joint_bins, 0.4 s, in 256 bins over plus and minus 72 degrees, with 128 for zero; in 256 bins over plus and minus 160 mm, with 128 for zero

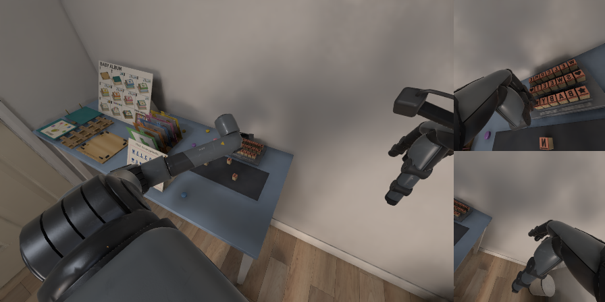R joints 94 67 -55 120 -99 94 -107, 438 -54 383, 0 0 -100, 100 0 0, 96, tips 17 -13 122, 29 106 123, 6 107 125, -18 107 121. L joints 9 49 -18 101 18 -71 59, 581 413 53, 1 0 -100, -85 -53 -1, 0, tips 23 -43 81, 23 -46 123, 6 -44 75, -13 -40 67. Torso joints 665. Camera 109 51 622, 53 46 -71, 65 -76 0

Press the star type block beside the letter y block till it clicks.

128 129 129 129 128 128 128 255 128 128 128 128 128 128 128 128 128 128 128 128 135 129 130 125 133 125 124 0 128 128 128 128 128 128 128 128 128 128 128 128 128
